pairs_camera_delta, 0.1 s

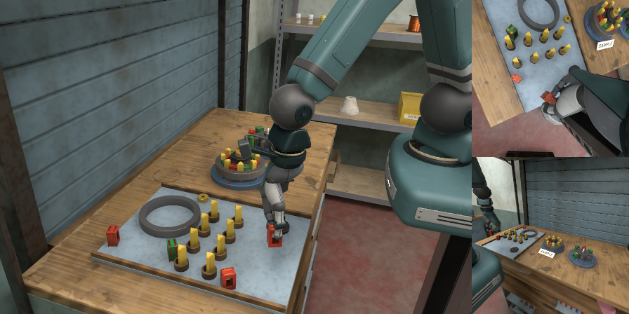R 77 140 698, 7 98 -16, -14 17 98, 0, tips 16 42 123, 17 70 108, 6 43 75. Base. Camera 571, 3 -89 -46

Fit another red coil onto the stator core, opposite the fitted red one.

position x=+11 y=-31 z=+61 rotation rx=-0.4 ry=+11.6 rz=+5.5 grip=-1 thumb thumb_x=+0 thumb_y=+3 thumb_z=-1 index index_x=+0 index_y=-2 index_z=+0 middle middle_x=+0 middle_y=+0 middle_z=+0 | base forward=+0 left=+0 turn_left=+0.0
